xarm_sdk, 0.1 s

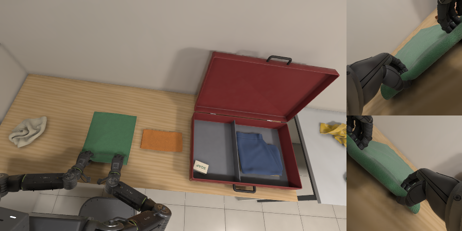R 413 -99 801, 34 3 -94, 94 8 34, 25, tips 12 21 104, 17 58 105, 3 58 105, -10 58 102, -23 60 92. L 418 61 800, 34 -4 -94, -93 9 -35, 21, tips 13 -23 104, 17 -56 105, 3 -56 105, -10 -55 102, -24 -58 92. Base. Camera 180 -328 1965, 45 -7 -89, 7 -99 12
right.set_servo_cartesian([413.5, -98.7, 801.0, 159.9, -0.1, 95.0])
right.set_gripper_position(258)
right.move_thumb(12.4, 21.0, 104.5)
right.move_index(17.3, 58.2, 105.2)
right.move_middle(3.4, 58.0, 105.5)
right.move_ring(-10.5, 57.7, 102.0)
right.move_little(-23.1, 59.8, 92.1)
left.set_servo_cartesian([418.0, 61.4, 799.5, -159.8, -0.2, -95.7])
left.set_gripper_position(221)
left.move_thumb(12.5, -22.6, 104.3)
left.move_index(17.5, -56.3, 105.2)
left.move_middle(3.4, -56.0, 105.2)
left.move_ring(-10.5, -55.4, 102.3)
left.move_little(-23.6, -57.7, 92.1)
base.move(0.0, 0.0, 0.0)

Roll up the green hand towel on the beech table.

right.set_servo_cartesian([413.3, -98.9, 799.8, 159.9, -0.1, 95.0])
right.set_gripper_position(0)
right.move_thumb(15.4, 47.2, 94.4)
right.move_index(17.3, 45.2, 101.2)
right.move_middle(3.4, 51.1, 102.9)
right.move_ring(-10.5, 53.1, 102.1)
right.move_little(-23.2, 54.5, 92.1)
left.set_servo_cartesian([417.8, 61.5, 799.0, -159.8, -0.2, -95.7])
left.set_gripper_position(0)
left.move_thumb(15.1, -47.3, 94.8)
left.move_index(17.5, -44.4, 101.1)
left.move_middle(3.4, -51.1, 102.7)
left.move_ring(-10.5, -52.4, 102.3)
left.move_little(-23.1, -54.3, 92.1)
base.move(-0.1, 0.0, 0.0)
